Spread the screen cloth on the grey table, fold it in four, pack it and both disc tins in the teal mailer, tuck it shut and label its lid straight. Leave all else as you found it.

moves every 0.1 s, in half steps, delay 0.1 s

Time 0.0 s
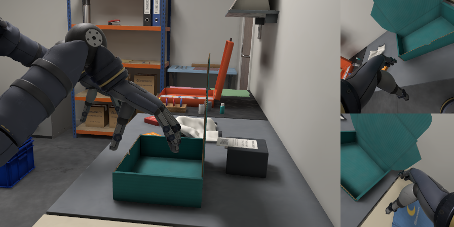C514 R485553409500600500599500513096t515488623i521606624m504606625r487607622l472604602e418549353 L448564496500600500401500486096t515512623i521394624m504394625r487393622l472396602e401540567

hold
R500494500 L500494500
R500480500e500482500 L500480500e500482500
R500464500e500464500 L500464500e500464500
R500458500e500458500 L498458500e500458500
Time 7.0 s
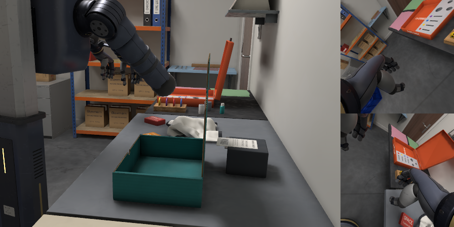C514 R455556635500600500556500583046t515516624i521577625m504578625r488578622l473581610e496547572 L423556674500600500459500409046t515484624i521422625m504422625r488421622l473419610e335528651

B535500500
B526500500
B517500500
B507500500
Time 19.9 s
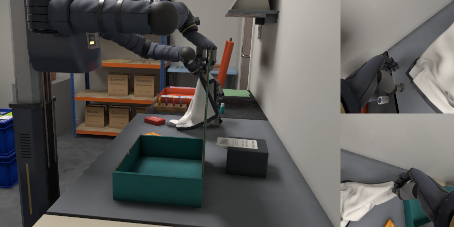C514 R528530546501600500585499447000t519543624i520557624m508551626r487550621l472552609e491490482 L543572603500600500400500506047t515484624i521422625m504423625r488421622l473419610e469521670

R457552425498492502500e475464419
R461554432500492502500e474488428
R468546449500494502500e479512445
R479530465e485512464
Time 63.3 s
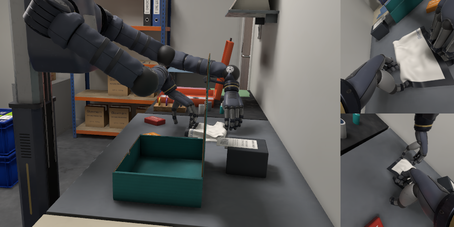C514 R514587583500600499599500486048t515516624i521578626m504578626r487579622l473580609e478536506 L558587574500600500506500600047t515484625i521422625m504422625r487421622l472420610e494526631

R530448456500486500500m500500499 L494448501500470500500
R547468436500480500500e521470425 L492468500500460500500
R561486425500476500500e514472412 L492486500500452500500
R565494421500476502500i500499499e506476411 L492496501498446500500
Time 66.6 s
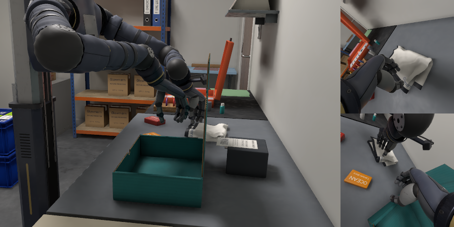C514 R495565503500600500587500549036t515521625i521572625m504572625r487573622l473575609e433505419 L523580550501600500444500417030t515476624i521431625m504431626r487430622l472428610e499522606

R460500471500492500500 L485510483500474502500e504486465
R479500486 L492506491500486502500e501494482
Le501498494
hold
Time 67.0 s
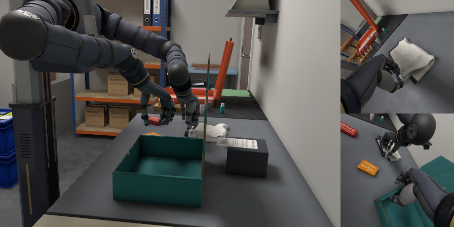C514 R487565498501600500585499553036t515521625i521572625m504572625r487573622l473575609e425502417 L520581547500600500459500409030t515476624i521431625m504431626r487430622l472428610e499520601

R502500500
hold
hold
L500510502t500503500i500497501m500497500r500497500l500497500
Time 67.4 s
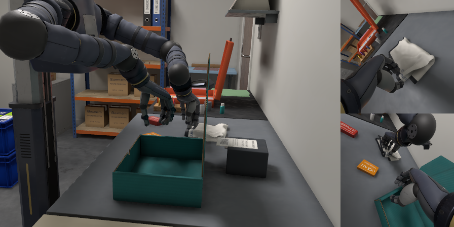C514 R487565497500600500585500553036t515521625i521572625m504572625r487573622l473575609e425502417 L520581547500600500459500409030t515476624i521431625m504431626r487430622l472428610e499520601

L501522504
L501526504i500497500
L500524502
L500522500
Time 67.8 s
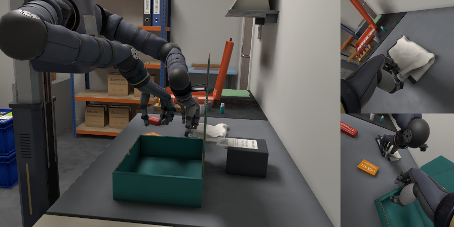C514 R487565497500600500585500553036t515521625i521572625m504572625r487573622l473575609e425502417 L520586547500600500459500409036t515479624i521428625m504428626r487427622l472425610e498522601

L500520500
L500512500
L500504500
hold
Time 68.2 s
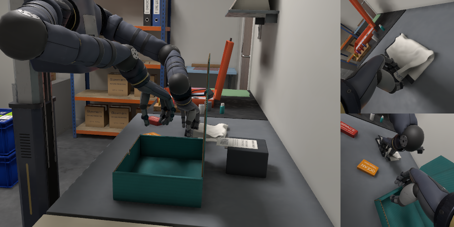C514 R487565497500600500585500553036t515521625i521572625m504572625r487573622l473575609e425502417 L520589547500600500459500409036t515479624i521427625m504428626r487427622l472425610e498524600

hold
Lt500499500m500501500r500501500
Lt500495500i500504500m500506500r500506500l500504500
hold
Lt500495500i500504500m500506500r500506500l500504500
Lt500496500i500504500m500506500r500506500l500505500
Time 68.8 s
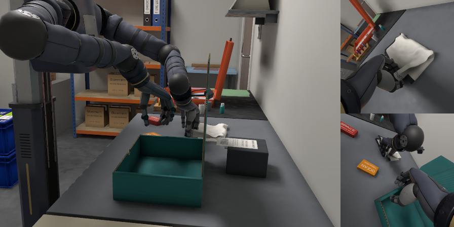C514 R487565497500600500585500553036t515521625i521572625m504572625r487573622l473575609e425502417 L520589547500600500459500409027t515474624i521431625m504433626r487432622l472429610e498524600

Lt500496500i500504500m500506500r500506500l500506500
Lt500496500i500504500m500506499r500506500l501506500
Lt500496500i500504500m500506499r500506500l501506499
Lt500496500i500504500m500505500r500506500l500506499
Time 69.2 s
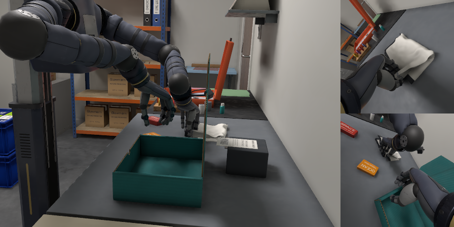C514 R487565497500600500585500553036t515521625i521572625m504572625r487573622l473575609e425502417 L520589547500600500459500409015t515469624i521436625m504441625r487441622l473437609e498524600

Lt500496500i500505500m500504500r500506500l500506500
Lt500496500i500505500m500505500r500506500
Lt500496500i500505500m500505500r500506500l500505500
Lt500496500i500505500m500505500r500506499l500505500
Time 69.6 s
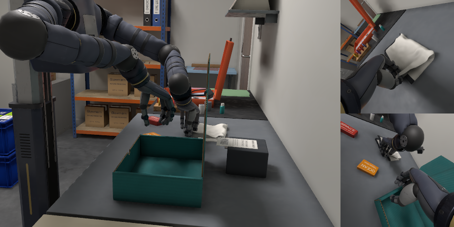C514 R487565497500600500585500553036t515521625i521572625m504572625r487573622l473575609e425502417 L520589547500600500459500409006t515465624i521441625m504446625r487447622l472442609e498524600

Lt500495500i500505500m500505500r500505499l500505500
Lt500495500i500505500m500505500l500505500
Lt500494500i500506500l500505500
Li500507499
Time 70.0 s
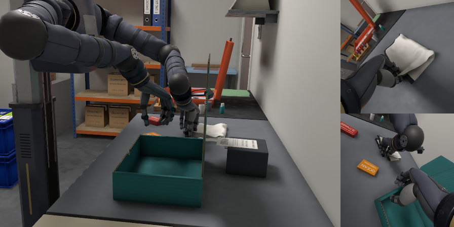C514 R487565497500600500585500553036t515521625i521572625m504572625r487573622l473575609e425502417 L520589547500600500459500409001t515463625i521445626m503450627r487453621l472449609e498524600

Lt500495498
Lt502478492i499512496m501508496
Lt504463482i498519491m502512493
Lt506453474i497524488m502515491
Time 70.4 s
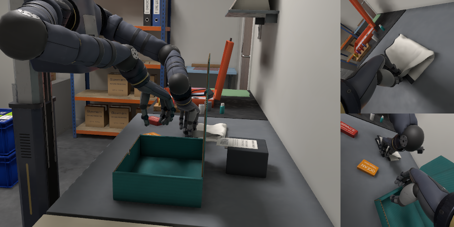C514 R487565497500600500585500553036t515521625i521572625m504572625r487573622l473575609e425502417 L520589547500600500459500409000t515463626i521449626m504450627r487453621l472451609e498524600

hold
hold
L504484499500504500500
L508460500500510500500
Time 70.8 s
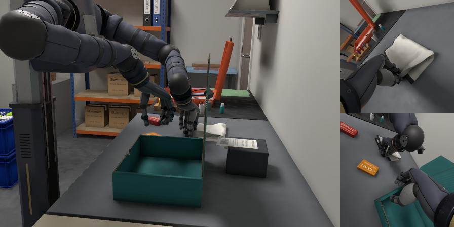C514 R487565497500600500585500553036t515521625i521572625m504572625r487573622l473575609e425502417 L520588547500600500457500410000t515461625i522447626m504450627r487453621l472451609e498523601

L513450504500524500500e516460521
L515454505500540500500e518454531
L519458505500548500500i497526487e517454537
L523462506500550500500
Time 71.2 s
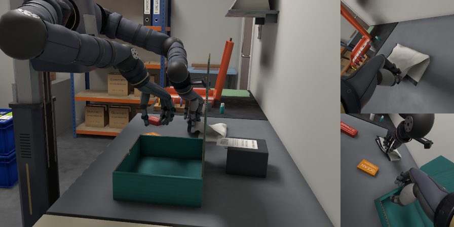C514 R487565497500600500585500553036t515521625i521572625m504572625r487573622l473575609e425502417 L523579548500600500439500421000t515461625i522447626m504450627r487453621l472451609e501516604

L525466503500552500500
L523474504500552500500
L523480504498550500500
L525482503498550500500e502464544
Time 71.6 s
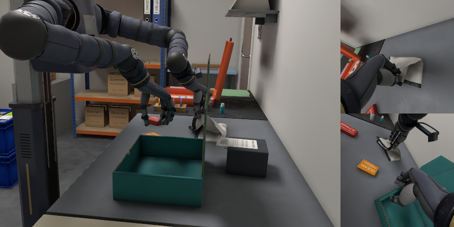C514 R487565497500600500585500553036t515521625i521572625m504572625r487573622l473575609e425502417 L529572548500600500413500451000t515461625i521447626m504450627r487453621l472451609e503508613

L527482505500550500500
L527480505500550500500
L527482505500552500500
L529482505500552500500
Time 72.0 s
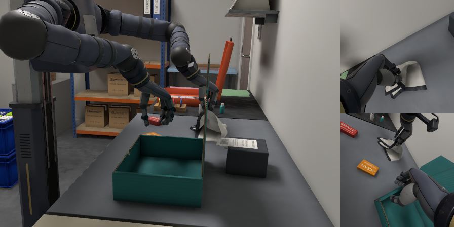C514 R487565497500600500585500553036t515521625i521572625m504572625r487573622l473575609e425502417 L535568549500600500401500488000t515461625i521447626m504450627r487453621l472451609e503501623

L529484503498550500500e492472542
L529486503498550498500
L529488503500550498500
L529492503500550500500
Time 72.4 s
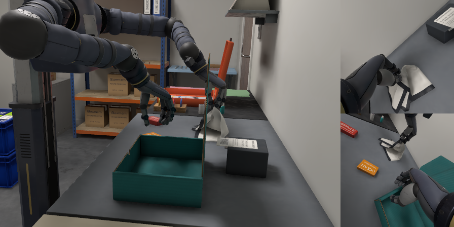C514 R487565497500600500585500553036t515521625i521572625m504572625r487573622l473575609e425502417 L542564550501600500405500532000t515461625i521447626m504450627r487453621l472451609e501495634

R511500516498492500500 L527496503500552502500
R532500539498482500500 L527496503500552502500
R550500560500474500500 L529498501498552500500e498484509
R561500574500468500500 L531500502498552500500
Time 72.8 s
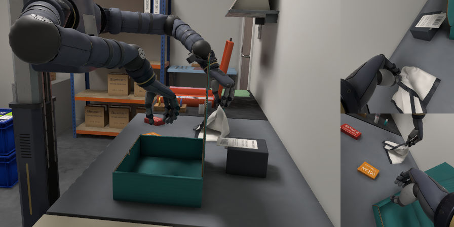C514 R492565503500600500580500560036t515521625i521572625m504572625r487573622l473575609e431504418 L547563550500600501422499562000t515461625i521447626m504450627r487453621l472451609e500493637

R566504581500464500500e603516550 L531500502500550500500
R566508579500464500500e598510557 L531500500500550498500
R567516575500464500500e589512563 L528502499500552498500
R571524572502464500500e582512568 L528500499500552500500
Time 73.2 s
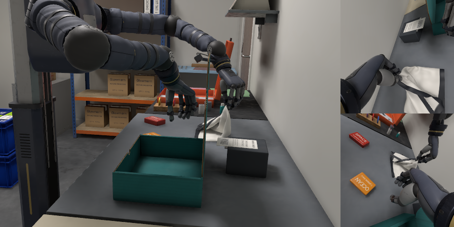C514 R509567522499600499558501582036t515521625i521572625m504572625r487573622l473575609e458509433 L555564550500600500456500590000t515461625i521447626m504450627r487453621l472451609e501495635

R569528566502466500500 L526500499500550500500
R566530561502468498500 L524502500500548500500
R552526551502474498500 L520500500500540500500
R537520536500480498500 L514498499498530498500
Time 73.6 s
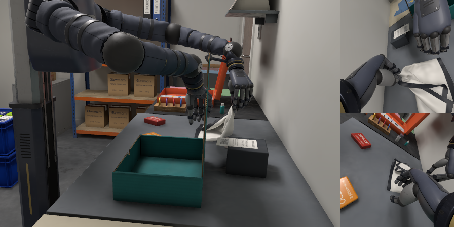C514 R522573535499600500538500592036t515521625i521572625m504572625r487573622l473575609e470511445 L560564550500600500486500599000t515461625i521447627m504450627r487453621l472451609e502501628

R522510520500488498500 L508498499500518498500
hold
R500500500
hold
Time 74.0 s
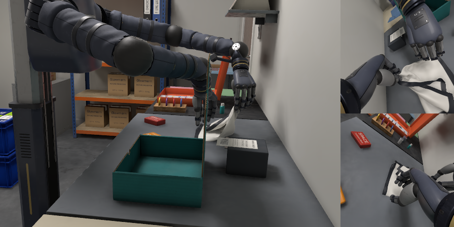C514 R526575539500600500531500595036t515521625i521572625m504572625r487573622l473575609e475513452 L562564550500600500497500600000t515461625i521447627m504450627r487453621l472451609e503503622

hold
hold
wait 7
R502518502500508500500
R506540501500518500500
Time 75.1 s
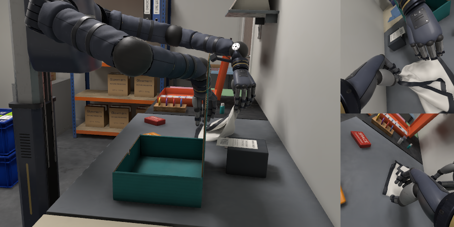C514 R526575539500600500531500595036t515521625i521572625m504572625r487573622l473575609e475513452 L562564550500600500497500600000t515461625i521447627m504450627r487453621l472451609e503503622

R507552503500522500500
R508552500500522500500
R504542501500514500500
R502528502
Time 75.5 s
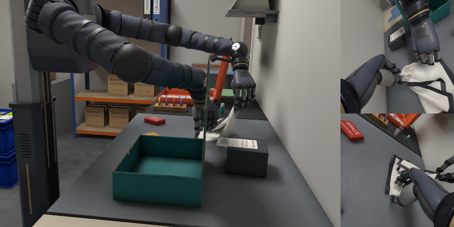C514 R528587539499600500547500588036t515521625i521572625m504572625r487573622l473575609e474520454 L562564550500600500497500600000t515461625i521447627m504450627r487453621l472451609e503503622

R500522500e501504504
R500518500
R500510500
hold
